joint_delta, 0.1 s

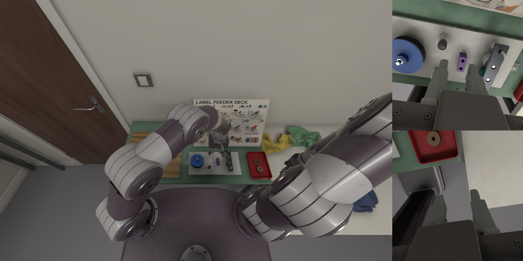R joints 53 2 35 120 0 23 -54, 225 -405 1044, 1 0 -100, 1 -100 0, 39. L joints -43 33 40 71 1 35 42, 383 -112 963, 0 -1 -100, 0 -100 1, 30. Torso joints 816. Base. Head 0 55. Camera 14 -3 1682, 57 0 -82, 0 -100 0

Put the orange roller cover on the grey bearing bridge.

R500500500500499500500500 L567464523541489473442500 B500500500 E500500
